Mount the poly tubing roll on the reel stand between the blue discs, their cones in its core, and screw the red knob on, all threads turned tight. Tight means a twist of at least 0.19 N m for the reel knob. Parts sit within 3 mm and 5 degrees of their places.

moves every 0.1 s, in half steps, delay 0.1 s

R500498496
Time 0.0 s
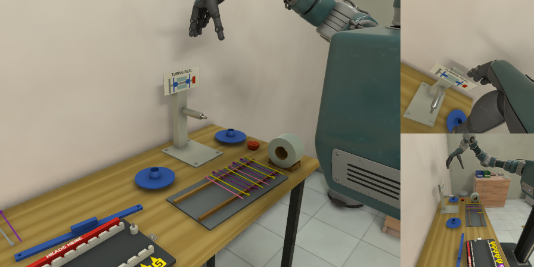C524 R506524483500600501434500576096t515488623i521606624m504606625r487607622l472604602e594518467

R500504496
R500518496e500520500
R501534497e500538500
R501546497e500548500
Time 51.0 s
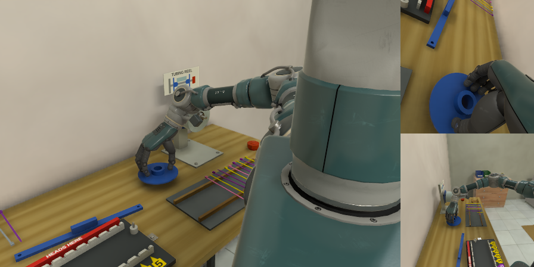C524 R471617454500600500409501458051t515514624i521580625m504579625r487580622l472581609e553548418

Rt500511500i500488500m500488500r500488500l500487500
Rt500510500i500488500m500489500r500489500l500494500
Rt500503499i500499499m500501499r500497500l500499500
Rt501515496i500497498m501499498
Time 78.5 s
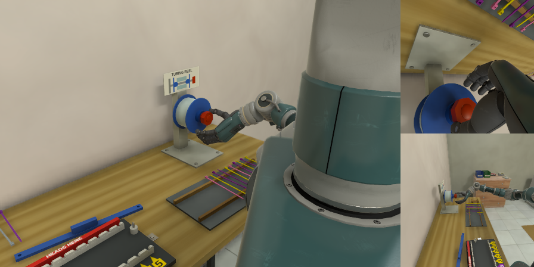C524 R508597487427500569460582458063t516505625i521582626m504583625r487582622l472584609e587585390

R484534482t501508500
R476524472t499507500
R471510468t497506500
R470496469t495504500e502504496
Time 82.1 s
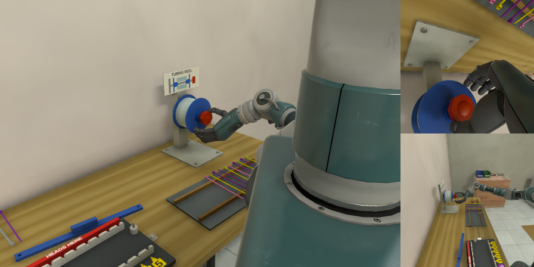C524 R507595487427500569460582459061t517506624i521582626m504583625r487582622l472584609e587583391

R498540497t500510500
R488534484
R478528476t497506500e497518490
R474514472t496504500e498514492
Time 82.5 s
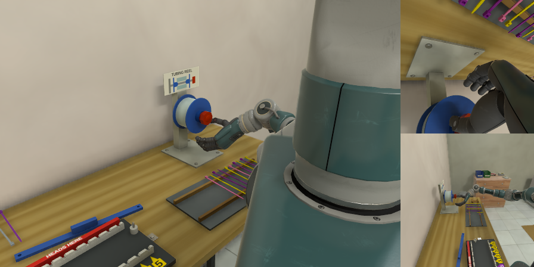C524 R506603486427500569460582458053t519514624i521582626m504583625r487582622l472584609e586586389

R471502471t495502500e501506495
R474486472t495499500e504496500
R477476477t496497500e504492502
R485466486t496495500e503488505
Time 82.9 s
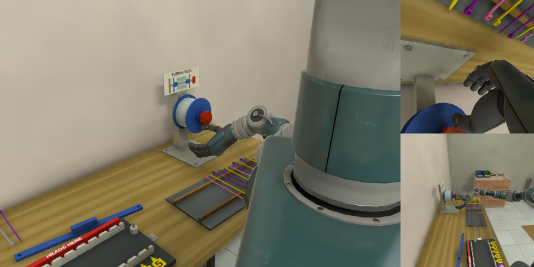C524 R501603480427500569461582458050t516518624i521582626m504583625r487582622l472584609e588586388

R493460492t497494500e502486508
R492464491t499493500e502486508
R490474487t501493500e501490506
R505468504t502497500e496492509
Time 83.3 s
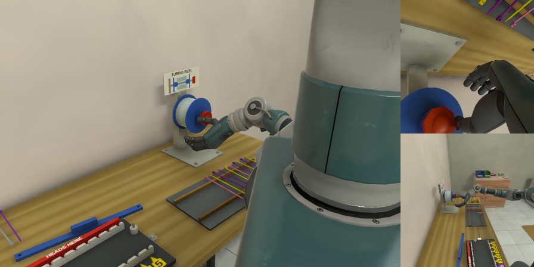C524 R498595478427500569461582458055t512513624i521582626m504583625r487582622l472584609e589583389

R524460525t502499500e492488514
R539476542e489490516
R547498547t501501500e486498515
R532504530
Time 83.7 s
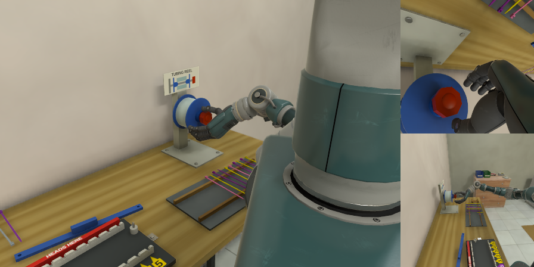C524 R505590485427500569461582458057t514511624i521582626m504583625r487582622l472584609e587582391

R511500510
hold
hold
R499500498512500488500
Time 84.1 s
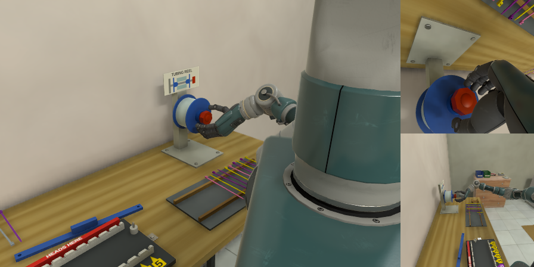C524 R507590488427500569461582458056t515511624i521582626m504583625r487582622l472584609e587582392

R499500498523500477500
R498498497538500466500e515480498
R498498497547500458500
R500498496551500453500e517472497
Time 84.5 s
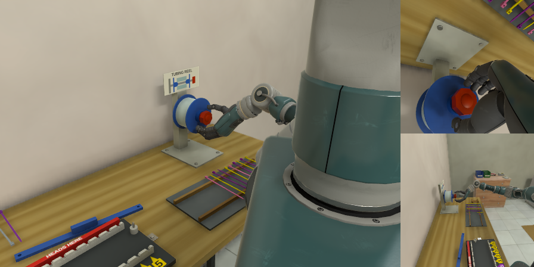C524 R507590488427500569478595477056t515511624i521582626m504583625r487582622l472584609e591577391

R498498497548500455500
R498498497530500472500
hold
hold
